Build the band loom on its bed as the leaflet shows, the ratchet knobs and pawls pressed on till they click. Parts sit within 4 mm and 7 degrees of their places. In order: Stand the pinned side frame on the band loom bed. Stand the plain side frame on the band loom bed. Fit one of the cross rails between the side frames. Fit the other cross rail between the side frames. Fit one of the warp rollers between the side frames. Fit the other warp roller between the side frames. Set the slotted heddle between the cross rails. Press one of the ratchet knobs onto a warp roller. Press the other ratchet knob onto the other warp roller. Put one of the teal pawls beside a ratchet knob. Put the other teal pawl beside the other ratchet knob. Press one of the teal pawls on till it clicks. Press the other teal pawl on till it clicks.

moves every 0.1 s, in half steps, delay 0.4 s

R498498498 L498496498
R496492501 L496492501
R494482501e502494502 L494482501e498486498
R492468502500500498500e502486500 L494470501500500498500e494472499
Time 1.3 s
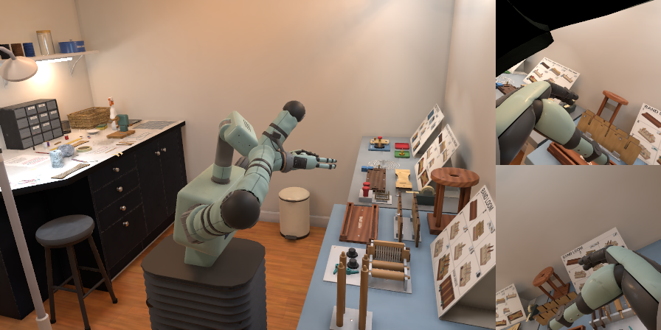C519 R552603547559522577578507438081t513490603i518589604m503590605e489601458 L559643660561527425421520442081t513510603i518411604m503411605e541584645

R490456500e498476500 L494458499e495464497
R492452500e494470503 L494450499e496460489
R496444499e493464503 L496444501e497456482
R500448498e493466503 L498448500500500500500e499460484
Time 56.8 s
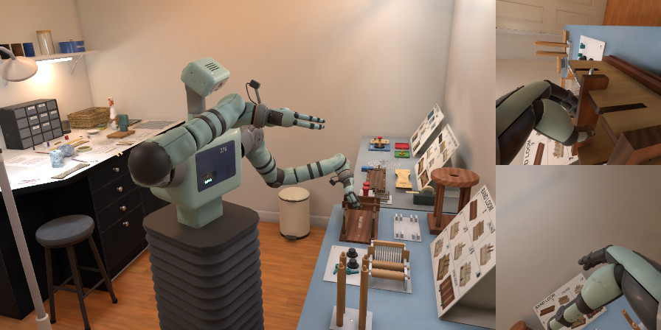C519 R537561507582522552552507415081t513490603i518589604m503590605e443567449 L605680620555578471535510593020t513477604i519445606m506444605e520657653

L495460422504500501500t500510500i500490500m500490500e519502482
L498474403506500501500t500508500e523508471
L496484397507498503500e527510460
L496492395507498503500
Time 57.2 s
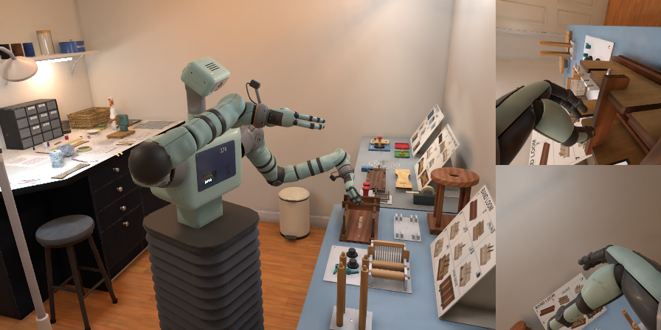C519 R537561507582522552552507415081t513490603i518589604m503590605e443567449 L605673617555579472535509593023t513478604i520443606m506443605e521656655

L496494397506500501500
L494496397506500501500
L494494395506500501500e533508439
L496496395506500501500e533506430
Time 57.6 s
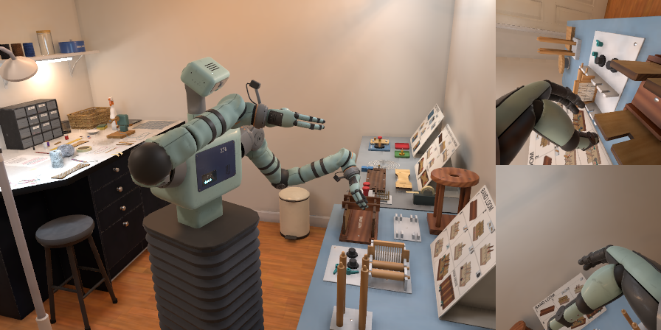C519 R537561507582522552552507415081t513490603i518589604m503590605e444567449 L605669593554581477534504594041t513487604i520434606m506434605e528658646

L496498397507500503500e531502431
L496500397505500503500e529500427
L496508397506498501500e524500424
L495520399506498501500e516500424
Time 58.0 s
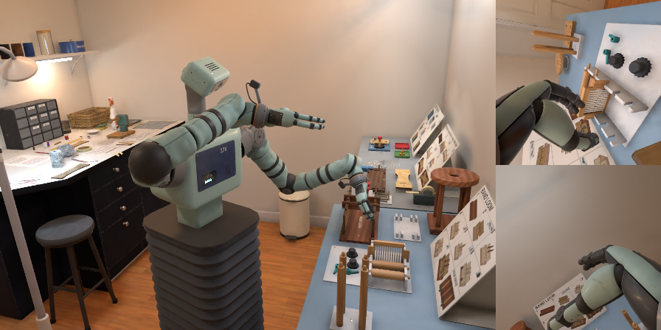C519 R537561507582522552552507415081t513490603i518589604m503590605e444567450 L605669570553583482533499594041t513488604i520434606m506434605e535659633

L496530405507500503500e510498423
L496538407507500503500
L496544413506500501500
L495542422504500501500
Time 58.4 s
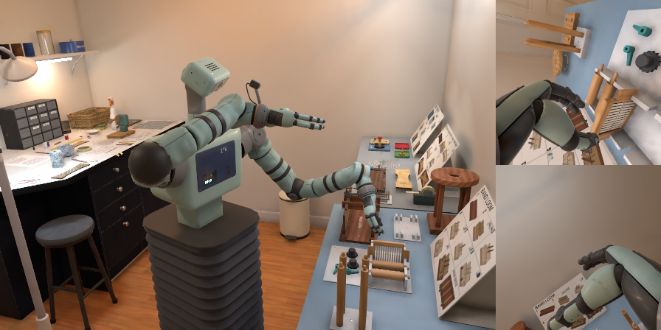C519 R537561507582522552552507415081t513490603i518589604m503590605e444567450 L605672547551585487532495594041t513488604i520434606m506434605e541659617

L496534436504498501500
L498524456
L497514474
L498504490500500500500
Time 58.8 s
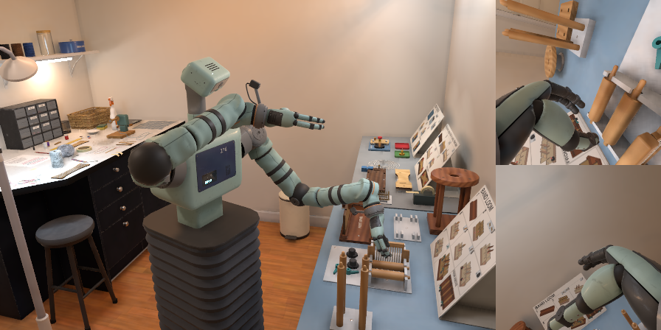C519 R537561507582522552552507415081t513490603i518589604m503590605e443567450 L604681527549587491532491594041t513488604i520434606m506434605e542657601

hold
hold
hold
L498520502
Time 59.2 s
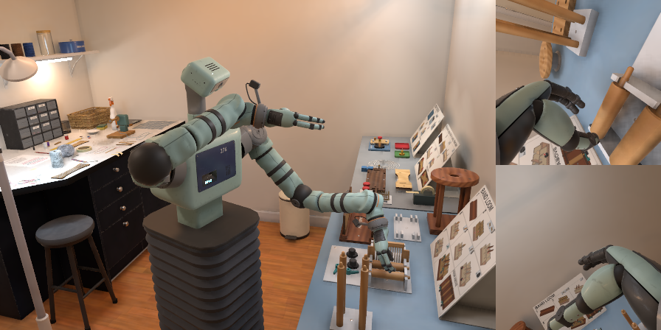C519 R537561507582522552552507415081t513490603i518589604m503590605e443567450 L604686520549587493532489594041t513488604i520434606m506434605e542656596

L499540504t500496500i500504500m500503500
L499544504t500494500i500506500m500505500
L497536505500500498500i500506500m500505500
L496520503t500496500i500506500m500505500
Lt500496500i500506500m500505500
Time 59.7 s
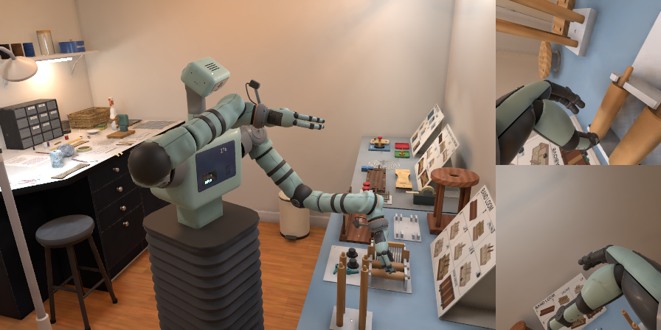C519 R537561507582522552552507415081t513490603i518589604m503590605e443567450 L604688521549587493532490594041t513488604i520434606m506434605e542656596

Li500507500m500505500
Lt500496500i500507500m500505500
Lt500501500i500503499m500501500
Lt500493498i499505498m500503498
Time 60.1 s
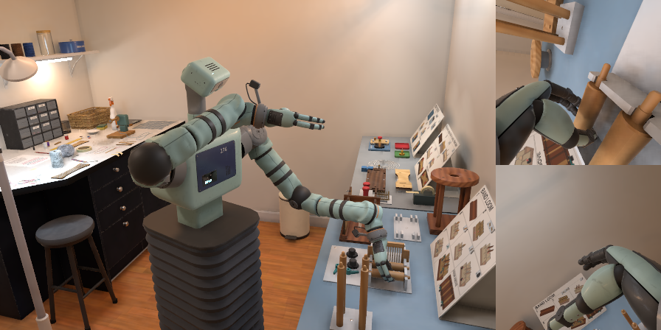C519 R537561507582522552552507415081t513490603i518589604m503590605e443567450 L604696521550587493532489594029t513482604i520441606m506440605e541657596

Lt501485496i498509497m499506497
Lt502479494i498511497m499509497
Lt502481494
Li498512496m500509497
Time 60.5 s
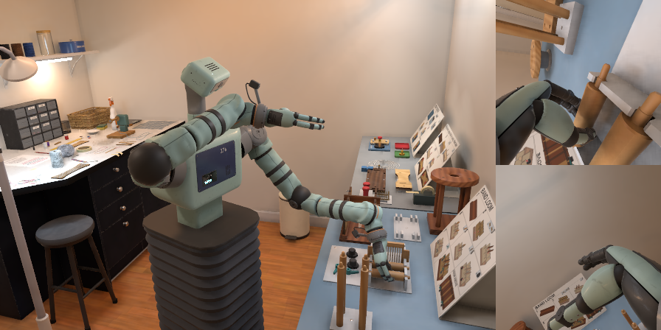C519 R537561507582522552552507415081t513490603i518589604m503590605e443567450 L604696521550586493532489594025t513481605i521444606m506443606e541657596

L498484502
L498466502m500510496
L500450510e504496501
L501444524498500500500
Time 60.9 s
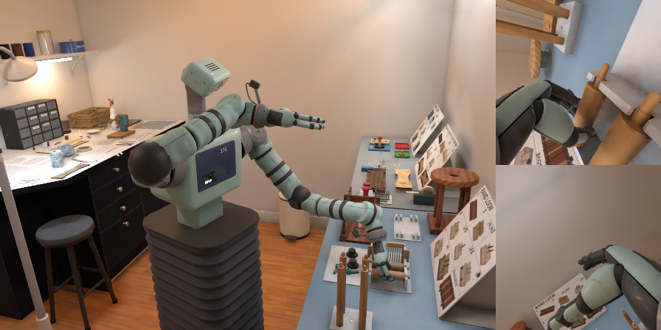C519 R537561507582522552552507415081t513490603i518589604m503590605e443567450 L604696521550586493532489594022t513478604i520445606m505443605e541657596

L503442546
L507442570
L510444586498500502500
L512446591496500503500
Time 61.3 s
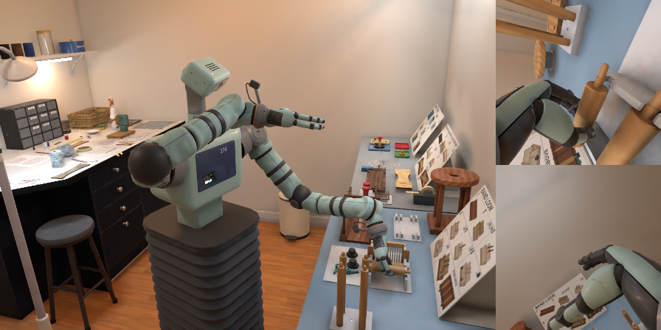C519 R537561507582522553552507415081t513490603i518589604m503590605e443566450 L604688523550586493532489594022t513479604i520445605m506444605e541657598

L510454596e506498562
L511466600e500498563
L511480602498500500500e496496566
L512490604e491494567
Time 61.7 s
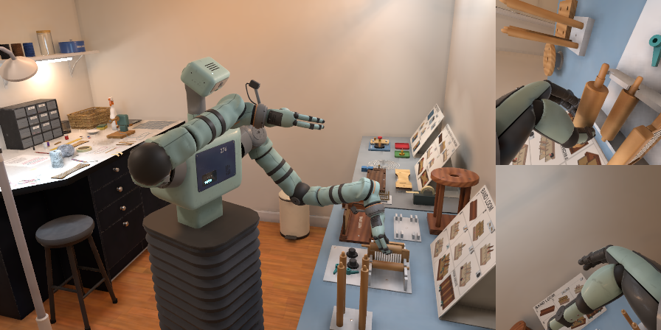C519 R537561507582522553552507415081t513490603i518589604m503590605e443567450 L606678536549587492532491594022t513479604i520445605m506444605e543657607

L510494606498500502500e488494565
L510496604498500502500
L512498604498500500500
L512498604498500500500
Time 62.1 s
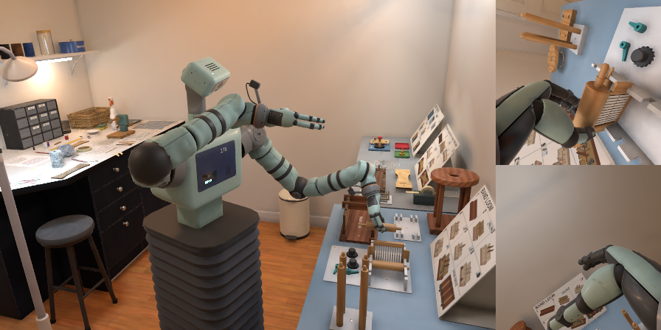C519 R537561507582522553552507415081t513490603i518589604m503590605e443567450 L608670557549587490532493595022t513479604i520445605m506444605e543657622

L509498602e487486549
L509496602498500502500e488486543
L509496602e490482543
L509498602500500500500t502481494m499508497e491480540
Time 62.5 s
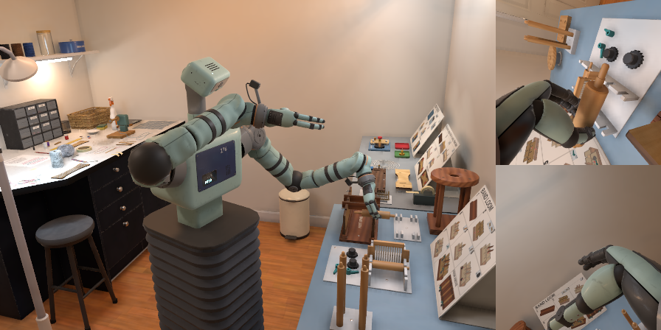C519 R537561507582522553552507415081t513490603i518589604m503590605e443567449 L611670580548587488532495595022t513479604i520445605m506444605e539655636

L509498602500500500500e495478538
L510496604498500500500e499476535
L510496604e502474530
L509496602
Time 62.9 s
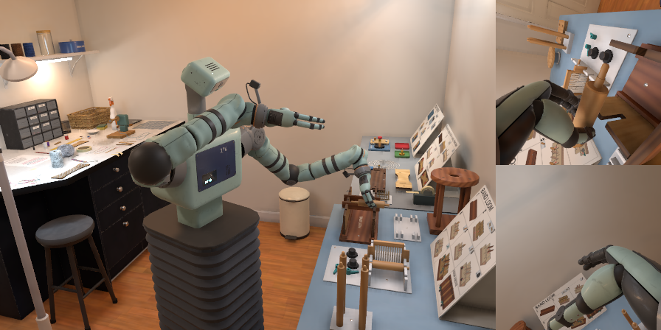C519 R537561507582522553552507415081t513490603i518589604m503590605e443567449 L614670606547587486532497595022t513479604i520445605m506444605e536651649

L509496600500498500500
L510496596498500502500
L507504578
L503516548
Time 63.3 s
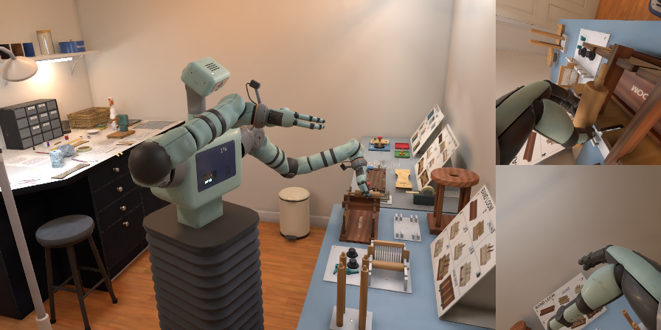C519 R537561507582522553552507415081t513490603i518589604m503590605e443567449 L617670630547587485533499594022t513479604i520445605m505444605e536645657

L500518522502498500500
hold
hold
hold
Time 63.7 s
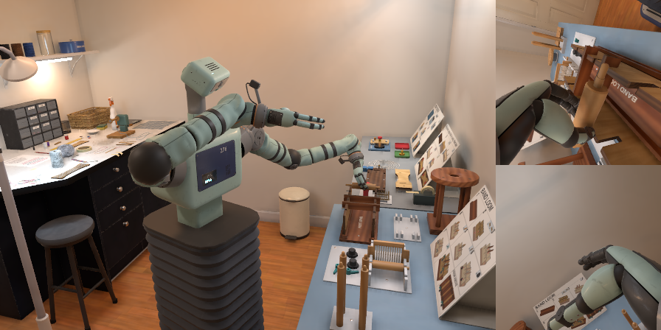C519 R537561507582522552552507415081t513490603i518589604m503590605e443567449 L619672649546587483533501594022t513479604i520445605m505444605e539638660

hold
hold
L498502498500500498500
L497508496
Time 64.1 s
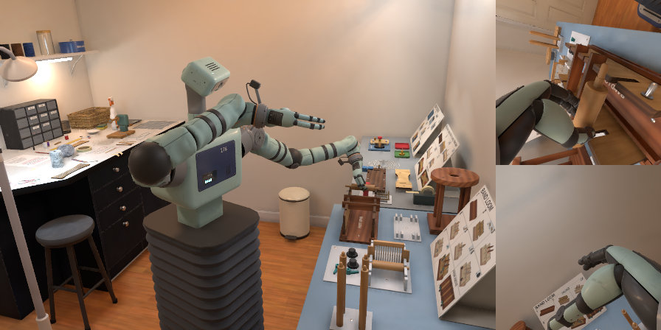C519 R537561507582522552552507415081t513490603i518589604m503590605e443567449 L619674650546587484532500595022t513479604i520445605m505444605e539638659

L495508497
L496508499
L498516500
L498522498
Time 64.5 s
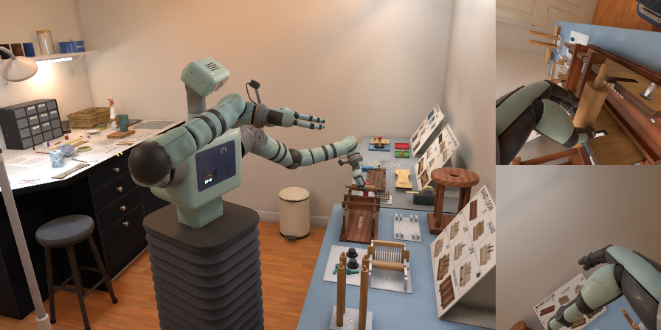C519 R537561507582522552552507415081t513490603i518589604m503590605e443567449 L619675650547587484532500595022t513479604i520445605m505444605e539639659

L498524498
L496526501
L496526501
L498524498
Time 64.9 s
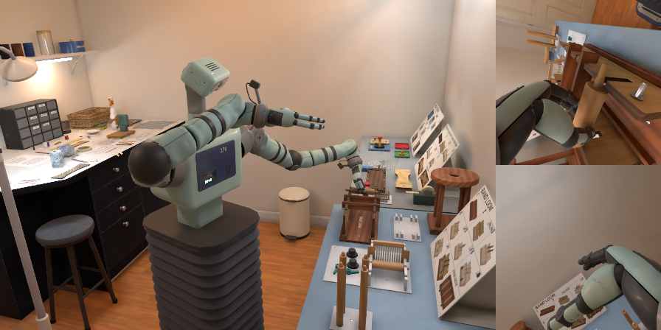C519 R537561507582522552552507415081t513490603i518589604m503590605e443567449 L619679650547587484532500595022t513479604i520445605m505444605e539640658

L498524498t501481494
L496522501
L496510501
hold
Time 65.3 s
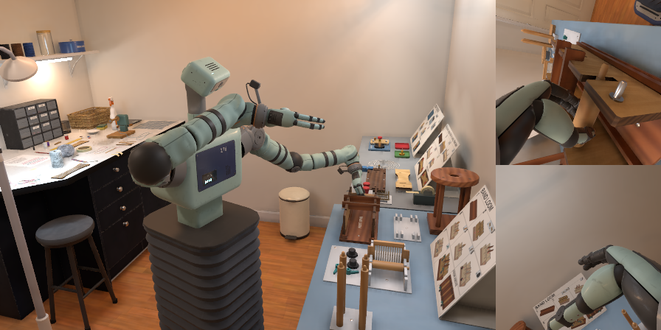C519 R537561507582522552552507415081t513490603i518589604m503590605e443567449 L619685650547587484532500595022t513479604i520445605m505444605e540641656

hold
hold
Lt501485496i499508498m500506498
Lt500495499i500503499m500502499
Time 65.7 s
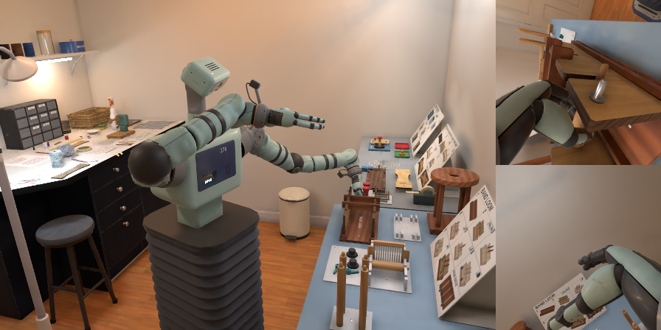C519 R537561507582522552552507415081t513490603i518589604m503590605e443567449 L619689650547587484532500595021t512479604i520445605m505444605e541642655

Lt500501500i500499500m500499500
Lt500501500i500499500m500499500
Lt500502500i500498500m500498500
Lt500502500i500498500m500498500
Lt500505500i500493500m500494500
Lt501506500i500492500m500494500
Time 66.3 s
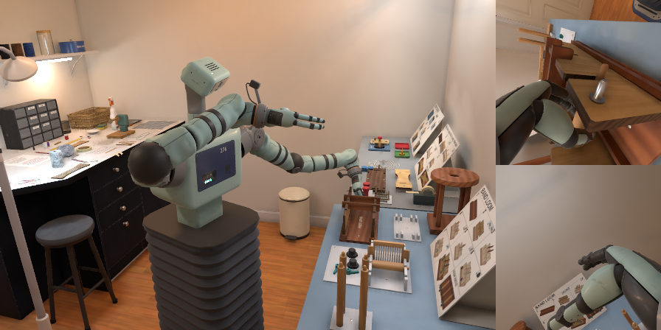C519 R537561507582522552552507415081t513490603i518589604m503590605e443567449 L619689650547587484532500595025t512480604i520444606m505442605e541642654

L498494498t501504500
hold
L496494499
hold
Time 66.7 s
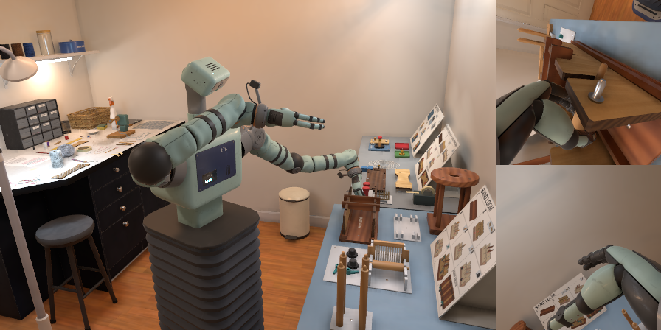C519 R537561507582522552552507415081t513490603i518589604m503590605e443567449 L619689650547587484532500595032t512483604i520440606m505438605e541642654

hold
hold
L498472498
L498448498
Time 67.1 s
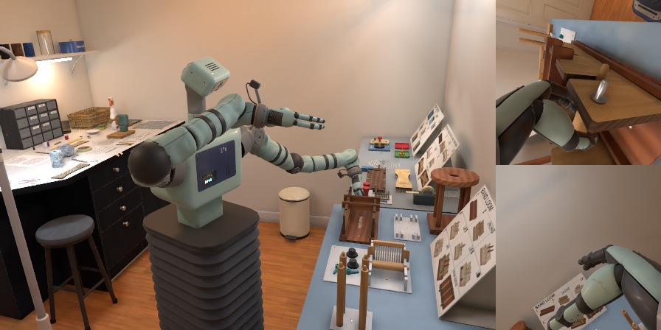C519 R537561507582522552552507415081t513490603i518589604m503590605e443567449 L619689650547587484532500595039t512486604i520435606m505435605e540642655

L496434501
L497430494t500502501i500499500m500498501
L496438468502500498500
L492450438t500501500e487516496
L488466415504502499500i500499500
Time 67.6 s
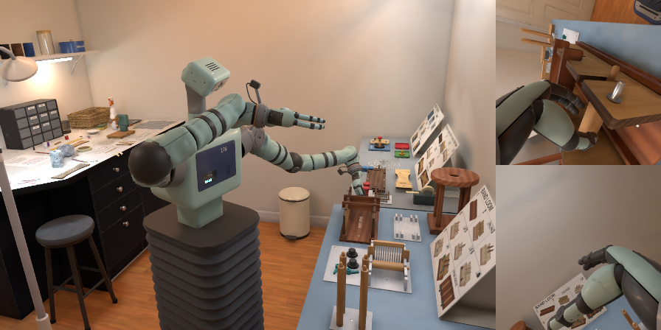C519 R537561507582522552552507415081t513490603i518589604m503590605e443567449 L619684649547587484532500595039t512486604i520435606m505435605e539642656

L487478399506502499500
L488488394504500497500
L488494394504500497500
L488496394506500497500e507526462
